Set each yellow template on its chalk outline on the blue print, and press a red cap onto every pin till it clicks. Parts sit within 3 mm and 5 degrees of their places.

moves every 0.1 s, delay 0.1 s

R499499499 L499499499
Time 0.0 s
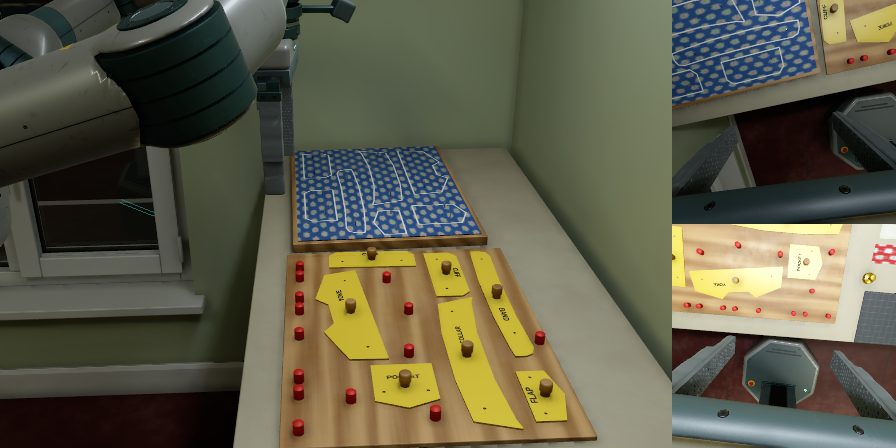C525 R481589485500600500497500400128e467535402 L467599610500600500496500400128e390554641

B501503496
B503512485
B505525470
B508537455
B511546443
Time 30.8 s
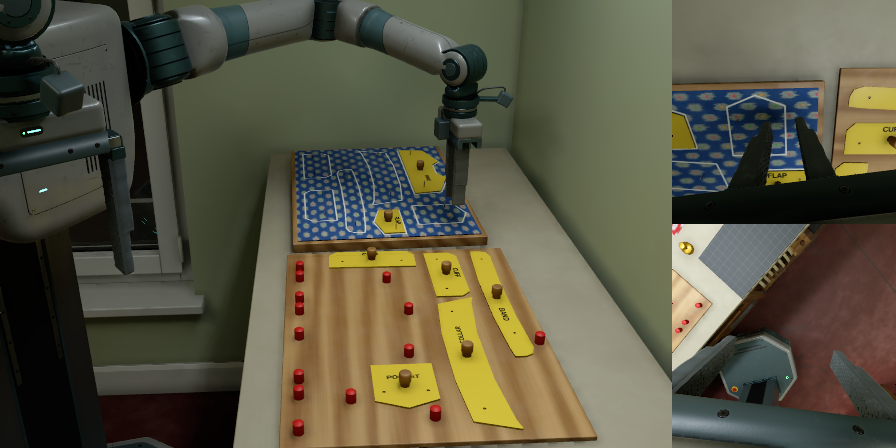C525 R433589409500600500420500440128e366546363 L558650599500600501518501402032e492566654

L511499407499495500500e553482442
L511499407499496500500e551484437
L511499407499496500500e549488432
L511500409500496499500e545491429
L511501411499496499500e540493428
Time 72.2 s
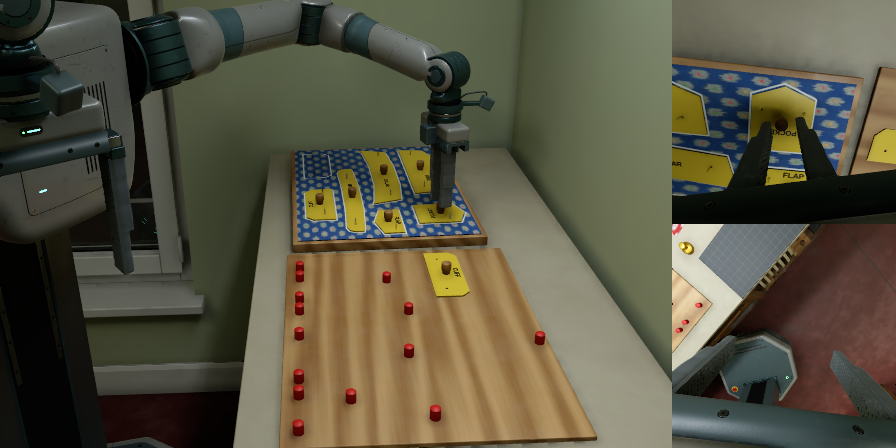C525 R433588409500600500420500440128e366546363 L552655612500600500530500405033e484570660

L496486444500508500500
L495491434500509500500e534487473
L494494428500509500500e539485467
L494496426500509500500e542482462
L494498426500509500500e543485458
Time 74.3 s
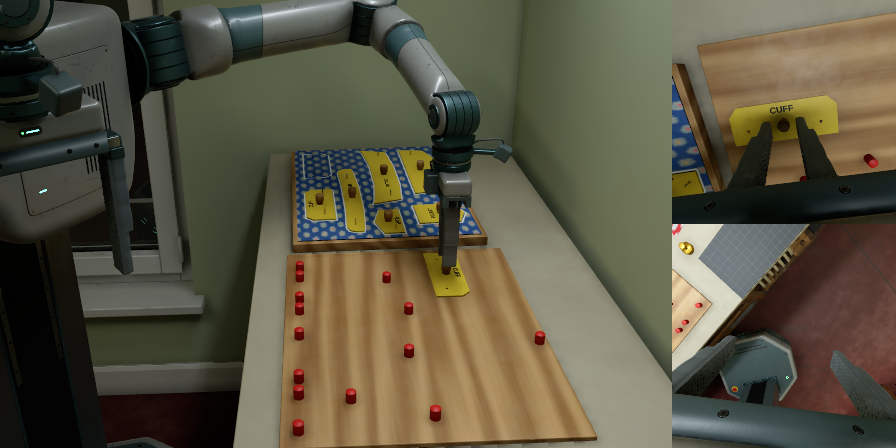C525 R433589409500600500420500440128e365546363 L548660555500600500503500400033e514563628

L499513501e503501495
Le503499495
L499503500500500500468
hold
L499500500
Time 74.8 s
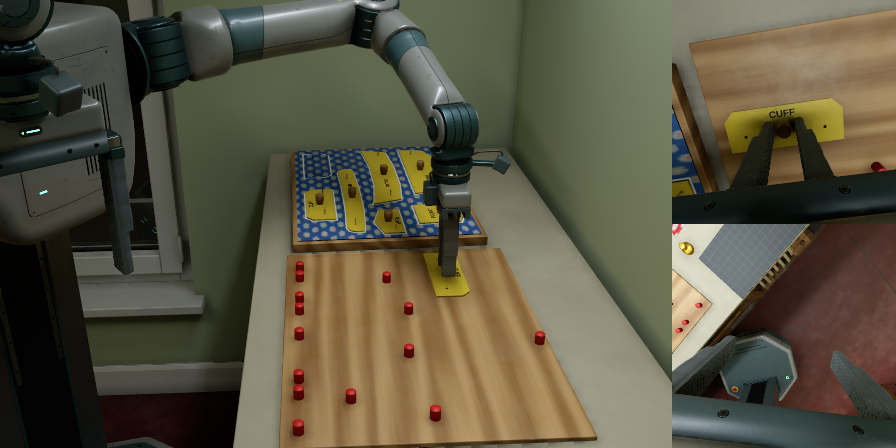C525 R433588409500600500420500440128e365547363 L548664555500600501503501400017e515564626

hold
L499498500
L499491500
L499482501
L498471504
L495465510
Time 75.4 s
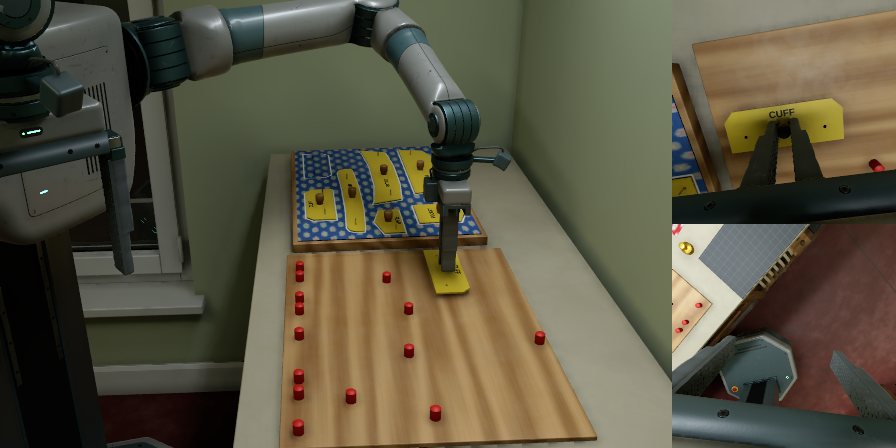C525 R433589409500600500420500439128e365546363 L548661555500600501503501400017e515563627

L487465525
L479469541
L471478558
L466486570
L462492576500499500500
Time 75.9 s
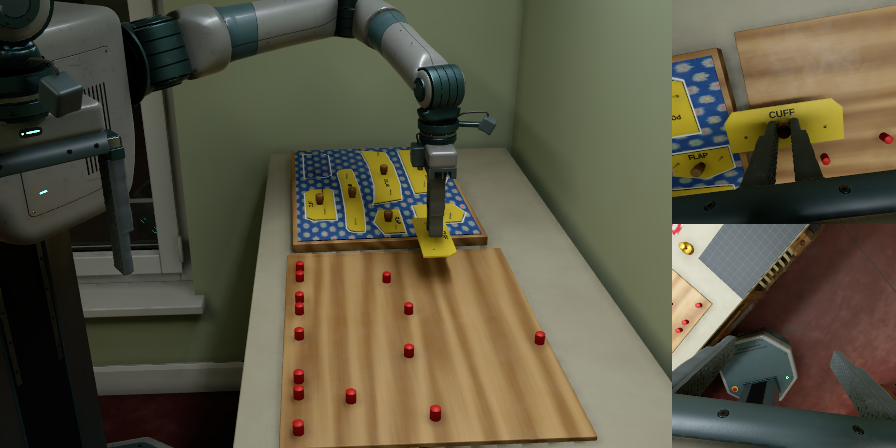C525 R433589409500600500420500439128e365546363 L542650568501600500503500400017e506562640

L461496579
L460498580
L460499580
L460499580e415532542
L459499581e414533534
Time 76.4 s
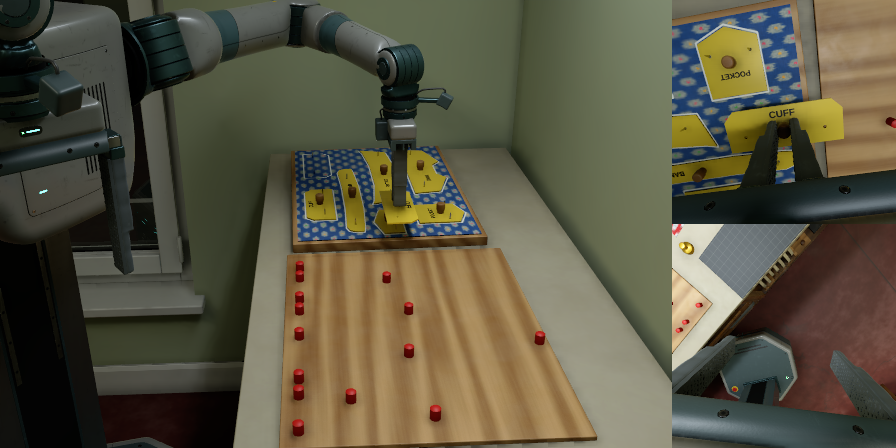C525 R433588409500600500420500440128e365547363 L528649599501600500504500400017e478572664

L459500580e414531527
L459500580e416527520
L459500580501499501500e420521514
L460499581e423516509
L460499581e427511505
